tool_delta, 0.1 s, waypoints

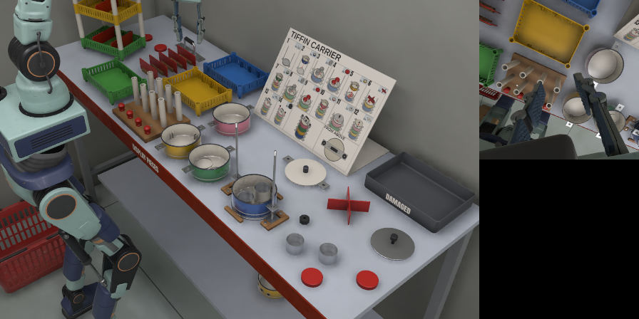R -153 726 1499, -1 100 7, 98 3 -20, 51. Base. Camera 1011, 0 63 78, 100 0 0

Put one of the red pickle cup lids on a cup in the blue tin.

R567458506501502488500 B500500500
